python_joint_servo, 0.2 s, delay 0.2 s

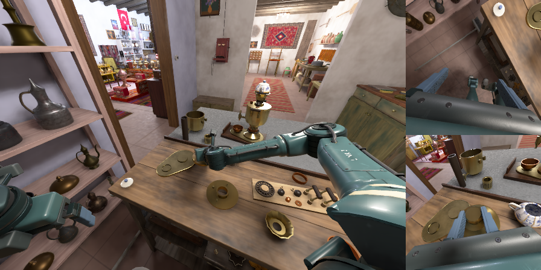R joints 80 50 -104 112 12 -68 -82, 577 -234 142, 85 -15 -51, -17 -99 0, 35. L joints 94 62 -85 136 86 -91 -106, 354 209 219, 21 0 -98, 0 -100 0, 110. Torso joints 399. Base. Head -23 33. Camera 112 -34 557, 77 -32 -55, -38 -92 0
right.servo_j([1.401, 0.865, -1.820, 1.947, 0.211, -1.195, -1.430])
right.gripper.move(0.035)
left.servo_j([1.640, 1.077, -1.487, 2.382, 1.492, -1.590, -1.843])
left.gripper.move(0.110)
torso.move(0.399)
base.move(0.000, 0.000, 0.000)
head.move(-0.394, 0.578)

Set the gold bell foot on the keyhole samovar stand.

right.servo_j([1.321, 0.723, -1.817, 1.747, 0.159, -1.138, -1.387])
right.gripper.move(0.000)
left.servo_j([1.640, 1.078, -1.486, 2.385, 1.493, -1.590, -1.840])
